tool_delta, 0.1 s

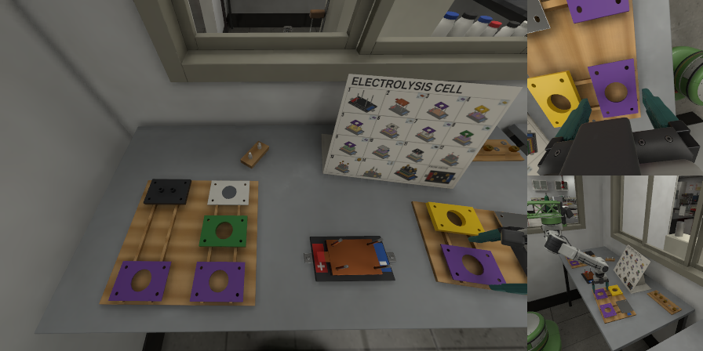R 533 468 47, 0 100 0, -13 0 -99, 94. Base. Camera 529, 0 85 52, 100 0 0

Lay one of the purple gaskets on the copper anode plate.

R499501509500500501500 B500500500
